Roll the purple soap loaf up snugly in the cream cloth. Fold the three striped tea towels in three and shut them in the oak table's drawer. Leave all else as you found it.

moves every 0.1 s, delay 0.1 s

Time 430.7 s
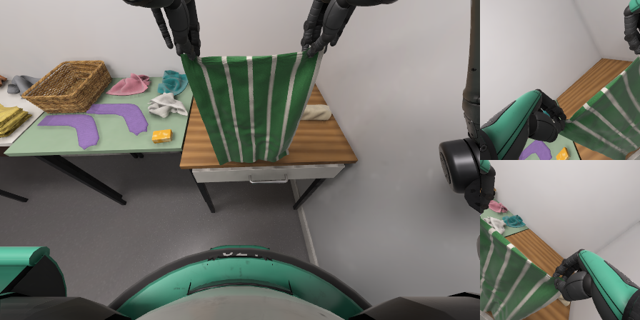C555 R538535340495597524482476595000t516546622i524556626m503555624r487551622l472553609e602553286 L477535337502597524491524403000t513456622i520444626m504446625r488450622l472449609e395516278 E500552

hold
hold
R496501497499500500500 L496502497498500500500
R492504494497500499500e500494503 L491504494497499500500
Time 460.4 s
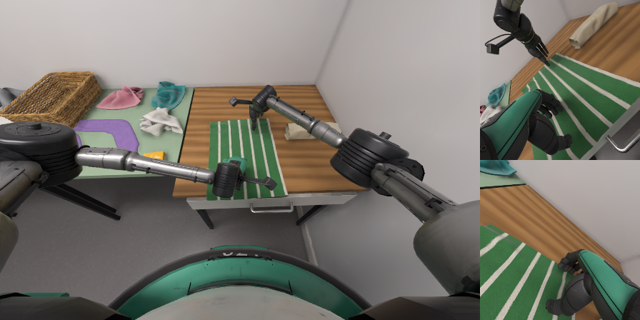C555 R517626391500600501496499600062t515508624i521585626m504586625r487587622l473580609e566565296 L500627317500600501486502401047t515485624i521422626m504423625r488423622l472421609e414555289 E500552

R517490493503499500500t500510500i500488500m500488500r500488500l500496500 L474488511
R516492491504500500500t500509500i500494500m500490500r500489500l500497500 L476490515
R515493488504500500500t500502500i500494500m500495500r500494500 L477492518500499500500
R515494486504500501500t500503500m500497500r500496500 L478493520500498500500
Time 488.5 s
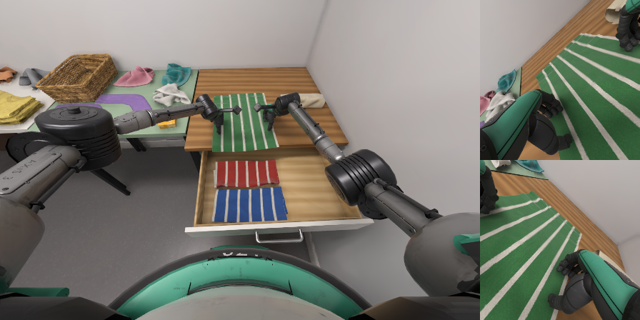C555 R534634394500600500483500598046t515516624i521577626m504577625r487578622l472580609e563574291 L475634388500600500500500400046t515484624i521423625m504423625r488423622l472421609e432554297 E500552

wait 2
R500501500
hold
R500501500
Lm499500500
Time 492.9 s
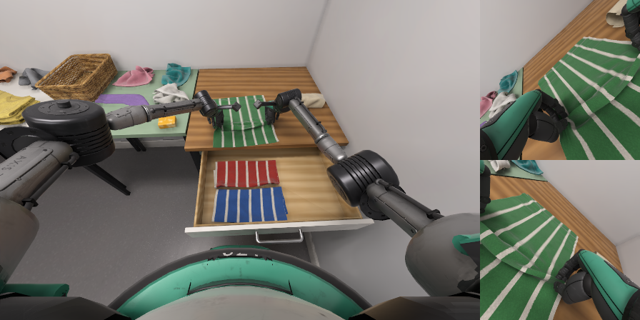C555 R534629394500600500483500598000t514540623i516555625m504554625r487549622l472550609e565574290 L475630387500600500500500400000t519456622i525444625m504447624r488449622l472447609e430551298 E500552

R500480498501501500500i503480492 L500480499501501500500t500474486i495518492r500501500l500501500
R501481499 L500480499
R501481499t505529486 L500480500i496519492
R501480499r500499500 L500480500500501500500
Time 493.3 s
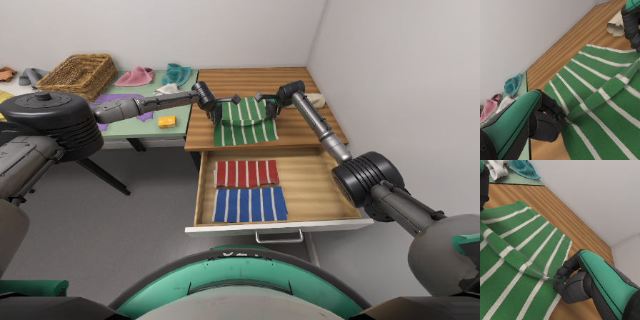C555 R534621394500600501484499599000t516540623i520554626m504554625r487549622l472550609e567575289 L475622387500600501499501400000t517455622i520442626m504449623r488450622l472448609e427547298 E500552

R500483499i499480491m500491496l500499500 L500484499t502475487
R500487499500501500500t503529485 L499487499i502521492
R500493499m501490496 L500492499m501505498
Rt503529485i500479491r500499500 Li501522491r500501500l500501500
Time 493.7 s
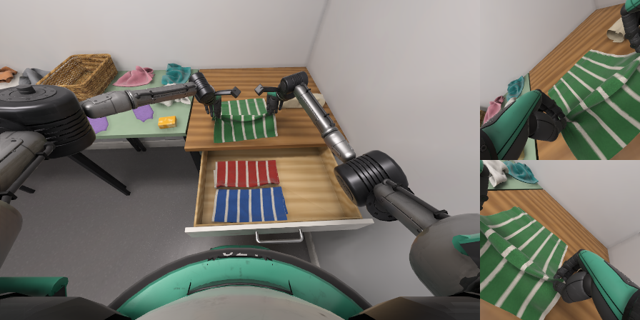C555 R534615393500600501484499599000t516541623i520555626m503552625r487548622l472549609e568574290 L475616387500600501498501400000t518455622i520442626m504449624r488450622l472448609e424544297 E500552

Lt500474487m501506498
Ri500478490
Lm500505497r500501500l500501500
R500499500 Lm500506496l500501500
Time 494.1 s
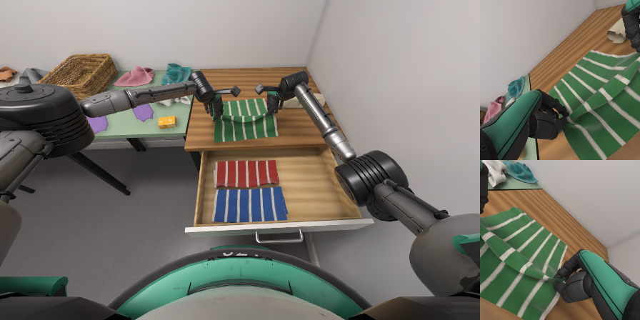C555 R534615393500600501484499599000t517541623i520555626m505552625r487547622l472549609e569574290 L475615387500600501498501400000t520452622i528443626m505450624r488451622l472449609e424544297 E500552

Rt502529485 L500500500501500500500t500476486i492520491
hold
Ri497478490m500492496
Lt500477487i490519492
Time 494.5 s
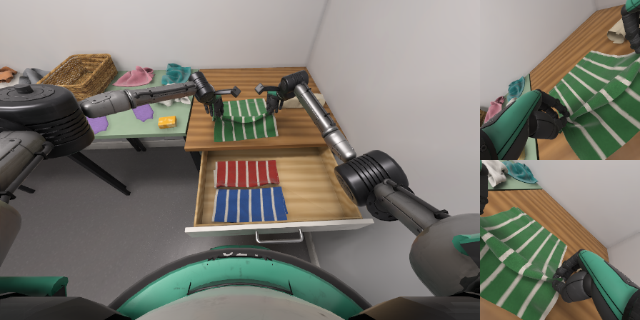C555 R534615393500600501484499599000t518541623i522555626m505551625r487547622l472549609e569574290 L475615387500600502498502400000t519452621i530445626m504449624r488452622l472450609e424544297 E500552

hold
R500500499501500500500t501529485
Li494520491
hold
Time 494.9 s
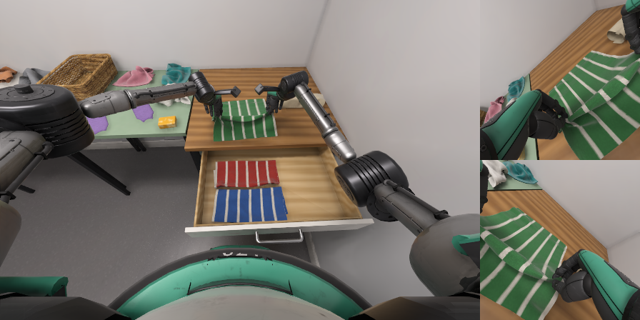C555 R534615393500600502484498599000t518542623i523555626m505550624r487547622l472549609e569574290 L475615387500600502498502400000t517451621i525444626m504449624r488452622l472450609e424544297 E500552

Rt501529485
R500499500
Lm501508497
hold
Rm500493496
Rt501529485
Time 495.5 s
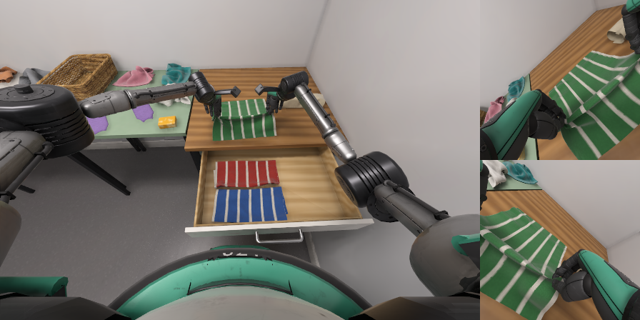C555 R534615393500600502484498599000t519542623i523555627m505550624r487547622l472549609e569574289 L475615387500600502498502400000t514450621i520442627m503448624r488452622l472450609e424544297 E500552

R500498500 L500498499
R500494498t501529485i496477490 L500494499
R500488497 L500488498
R501482495501500500500 L500481496501500500500e492489499
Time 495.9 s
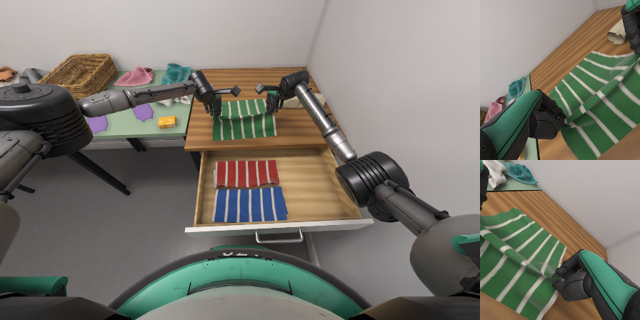C555 R534613393500600502484498599000t518543623i522556627m504548623r487547622l472549609e569574289 L475614387500600502498502400000t514450621i519442627m503448624r488452622l472450609e424544297 E500552

R502477493 L500477494502501500500e490486499
R502475492501500500500 L501475494
R502475493502501500500e510498499 L500475494501500500500
R501476493 L501475494501500500500
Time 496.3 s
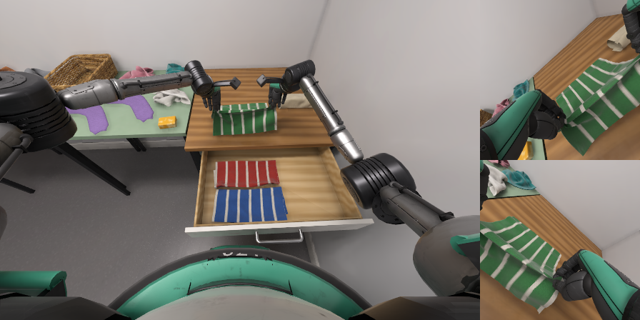C555 R535604390500600504485496599000t517543623i521556627m504548623r487547622l472549609e572575289 L476605385500600504498504400000t514450621i519442627m503448624r488452622l472450609e420539297 E500552

R501475493501500501500 L501475494501501500500
R501474493501500501500 L501475494501501500500
R501475493501501500500 L500474494502501500500
R502475492502501500500 L500475493
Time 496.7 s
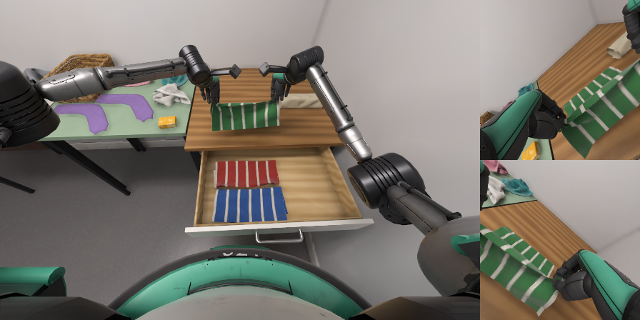C555 R535594388499600506486494599000t517543623i521556627m504548623r487547622l472549609e575574288 L476595383500600506497506400000t514450621i519442627m503448624r488452622l472450609e416535295 E500552

R502476490 L501476492502500500500
R502477489502500500500 L501477490502500500500e492488496
R501477488502500500500 L501477489503501500500e490487495
R502477487503501500500 L500476489503501500500
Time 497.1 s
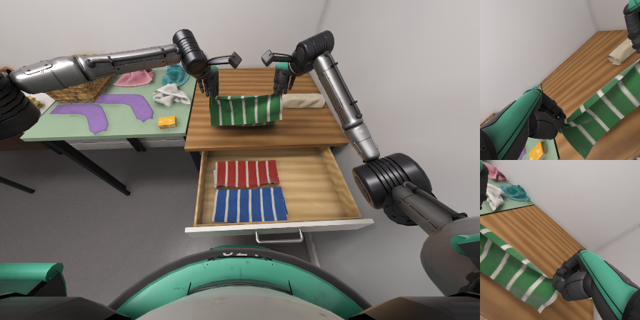C555 R536584384499600509486491599000t517543623i521556627m504548623r487547622l472549609e577573288 L477585380500600509496509401000t514450621i519442627m503448624r488452622l472450609e413531294 E500552

R502477487 L501477489502500500500
R502476488502500501500 L501476490502500500500
R502477488503500501500 L501477489502501500500
R502479487 L501478488503501500500
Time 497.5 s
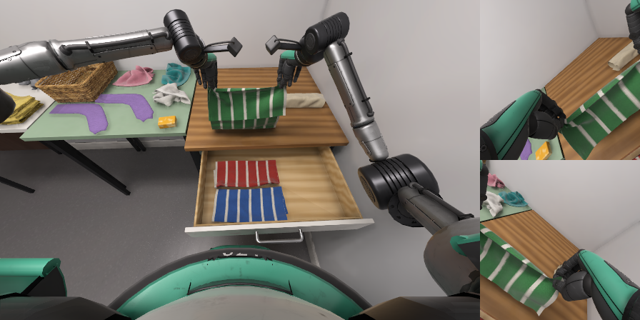C555 R537574379498599513487487598000t517543623i521556627m504548623r487547622l472549609e580573287 L477575375500599513496513401000t514450621i519442627m503448624r488452622l472450609e409527292 E500552

R501479486502501500500 L500479487
R501482482 L500483483502500500500
R500487478501500500500 L499487479
R500490477 L500489477e490493492
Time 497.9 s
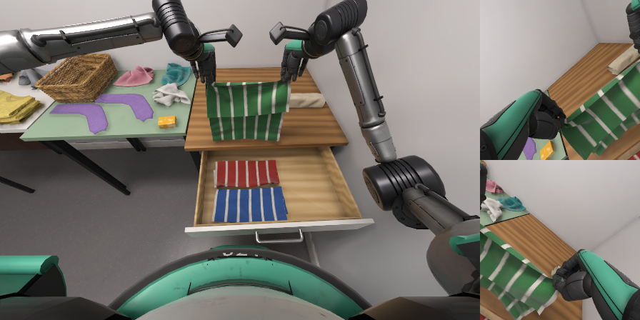C555 R537567373498599516488484598000t517543623i521556627m504548623r487547622l472549609e582573287 L478567369501599516495516401000t514450621i519442627m503448624r488452622l472450609e406524289 E500552

R501490477 L500490476e489492491
R501491476 L500492476
R500495476 L499495476499500500500
R500501477497500499500 L500501477497500500500
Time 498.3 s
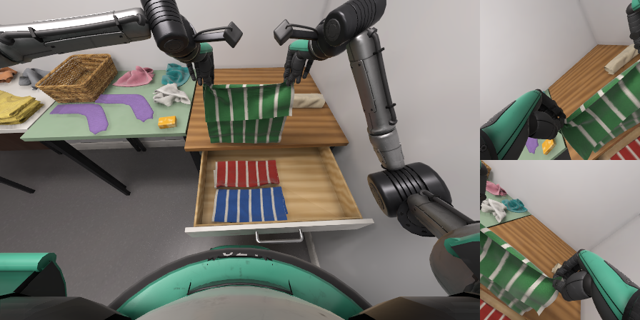C555 R538563363498599517488483598000t517543623i521556627m504548623r487547622l472549609e585575284 L478564360501599517495517402000t514450621i519442627m503448624r488452622l472450609e402522286 E500552

R500506477495500499500 L499506477495500501500
R500508477494500499500 L500509477494500501500
R500509477494500499500 L500509477494500501500
R500509477494500499500 L499510477494500500500
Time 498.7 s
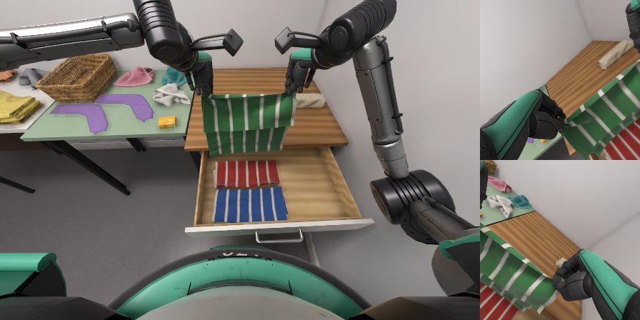C555 R538566353499599511488489599000t517543623i521556627m504548623r487547622l472549609e587577281 L478566350501599510495510401000t514450621i519442627m503448624r488452622l472450609e399522284 E500552

R500510477494500499500 L499510477494500500500e496500496
R500511478494500500500 L499510477494500501500e495499496
R501511478494500500500 L500511478495500501500e497499497
R501512478494500499500e507504491 L500512478495500501500
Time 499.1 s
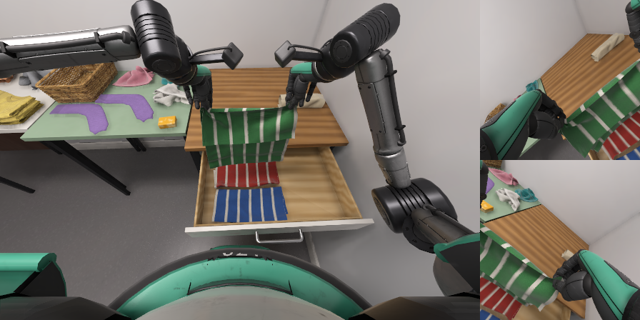C555 R538570344499600503488497599000t518543623i521556627m504548623r487547622l472549609e588579278 L478570340500600502495502400000t514450621i519442627m503448624r488452622l472450609e398522282 E500552

R500511478494500499500e513499492 L500511478494500501500
R500512478494500499500e517496492 L499512478494500501500
R500511479495499499500e518494492 L500511480495500500500
R500509483496499499500e515495493 L500509483496500500500
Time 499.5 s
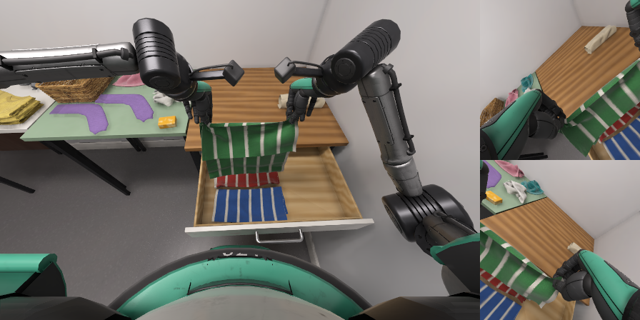C555 R538575334501600495488505599000t518543623i521556627m504548623r487547622l472549609e592580274 L478575331500600495495495400000t514450621i519442627m503448624r488452622l472450609e396524281 E500552

R501507488496500500500e511496495 L499507488497500500500
R501503494 L499503494498501501500
R500501498
L500500500
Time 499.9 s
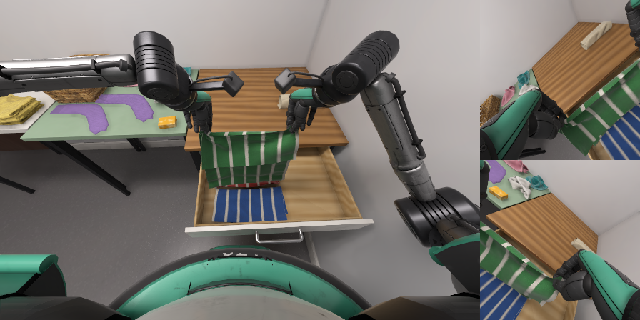C555 R538577330501600491488509599000t518543623i521556627m504548623r487547622l472549609e597578272 L478578327499600491495491401000t514450621i519442627m503448624r488452622l472450609e395524280 E500552

L500500500500500500500
hold
hold
hold
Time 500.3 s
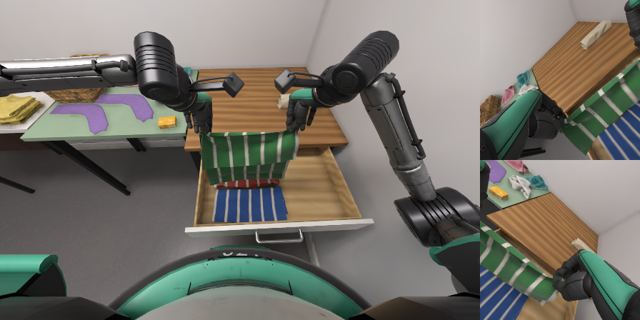C555 R538577330501600491488509599000t518543623i521556627m504548623r487547622l472549609e597578272 L478578327500600491495491401000t514450621i519442627m503448624r488452622l472450609e395524280 E500552

hold
hold
hold
hold
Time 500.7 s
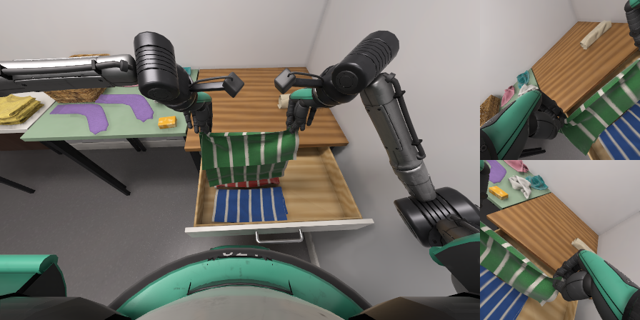C555 R538577330501600491488509599000t518543623i521556627m504548623r487547622l472549609e597578272 L478578327500600491495491401000t514450621i519442627m503448624r488452622l472450609e395524280 E500552

hold
hold
hold
hold
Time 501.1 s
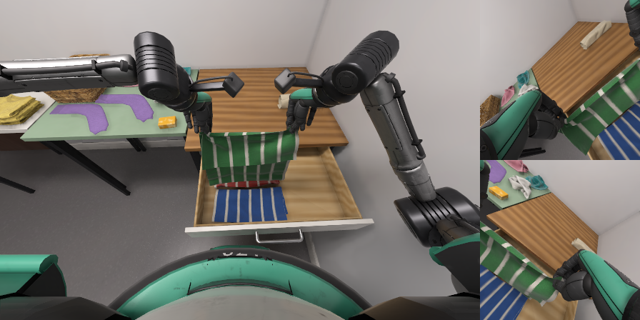C555 R538577330501600491488509599000t518543623i521556627m504548623r487547622l472549609e597578272 L478578327500600491495491401000t514450621i519442627m503448624r488452622l472450609e395524280 E500552

hold
hold
hold
hold
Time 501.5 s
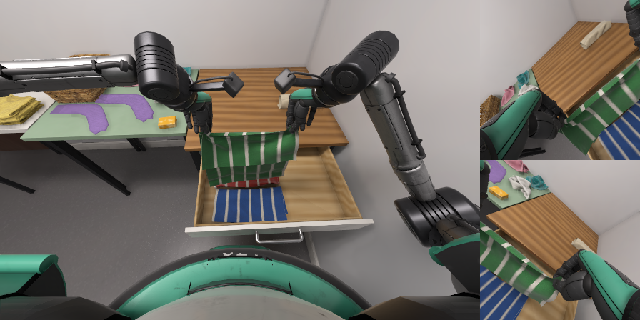C555 R538577330501600491488509599000t518543623i521556627m504548623r487547622l472549609e597578272 L478578327500600491495491401000t514450621i519442627m503448624r488452622l472450609e395524280 E500552

hold
hold
hold
hold
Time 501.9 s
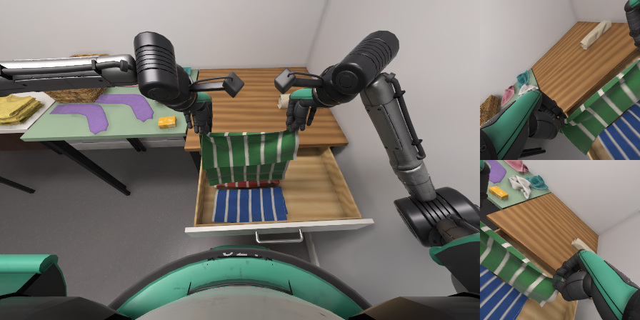C555 R538577330501600491488509599000t518543623i521556627m504548623r487547622l472549609e597578272 L478578327500600491495491401000t514450621i519442627m503448624r488452622l472450609e395524280 E500552

hold
hold
hold
hold
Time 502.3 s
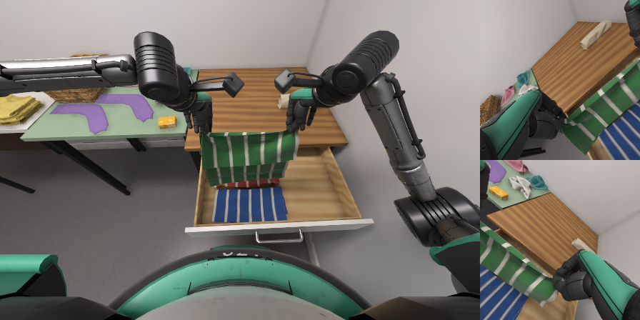C555 R538577330501600491488509599000t518543623i521556627m504548623r487547622l472549609e597578272 L478578327500600491495491401000t514450621i519442627m503448624r488452622l472450609e395524280 E500552

hold
hold
R500502499e504498499 L500502499
R500506497e509496497 L500505497499500500500
R501510495499500500500e512495495 L500510495
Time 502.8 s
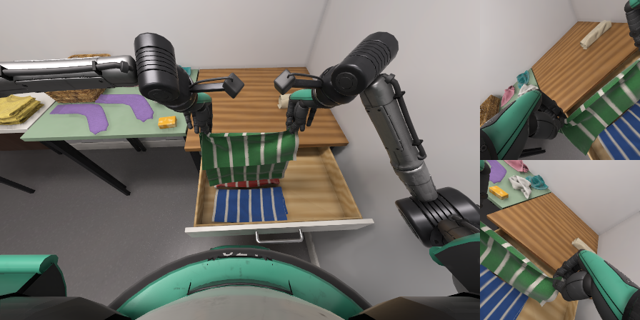C555 R538578329501600491488509599000t518543623i521556627m504548623r487547622l472549609e597578272 L478579326500600491495491401000t514450621i519442627m503448624r488452622l472450609e395525280 E500552

R500513494498500500500e510497493 L500512494499500500500
R500514494 L500514493498500500500
R500514494499500500500 L499514493
R500515494 L499515494
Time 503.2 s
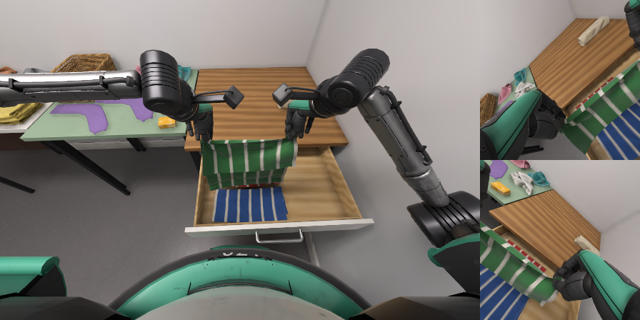C555 R538583327501599489488511599000t518543623i521556627m504548623r487547622l472549609e601577269 L479584323500599489495489401000t514450621i519442627m503448624r488452622l472450609e395526280 E500552

R500515496 L500515496
R501516498 L500516498
R501516500501500500500 L500516500501500500500
R500513505502500500500 L500513505503500500500
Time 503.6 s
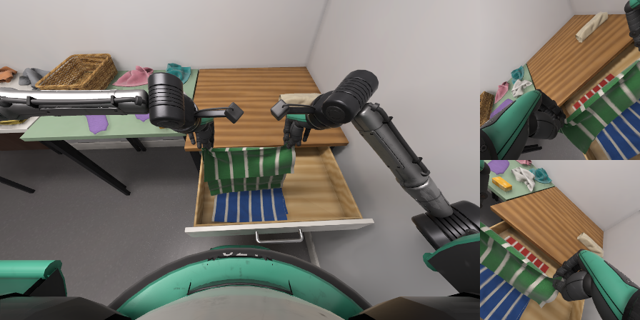C555 R538590325501599489488511599000t518543623i521556627m504548623r487547622l472549609e603579265 L479590322500599489495489401000t514450621i519442627m503448624r488452622l472450609e395529280 E500552

R500510509504500500500 L500510509503500500500
R500508512504500500500 L500508512504500500500
R500509513504500500500 L500508514504500500500
R500508514504500501500 L499508514504500500500
